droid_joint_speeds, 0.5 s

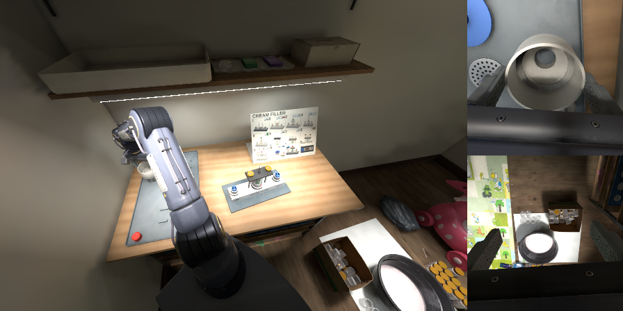R joints -20 -8 -25 102 -24 85 26, 326 -344 342, 0 0 -100, 47 88 0, 110. L joints 67 34 -32 70 21 60 -60, 93 731 113, 0 0 -100, -62 78 0, 91. Torso joints 556. Base. Head 43 47. Camera 29 56 749, 50 46 -73, 68 -73 0

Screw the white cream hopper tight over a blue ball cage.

[0.00, 0.00, 0.00, 0.00, 0.00, 0.00, 0.00, 0.00, -0.18, -0.22, -0.08, 0.17, -0.11, 0.06, 0.20, 0.20, 0.000, 0.000, 0.000, 0.000, 0.00, 0.00]
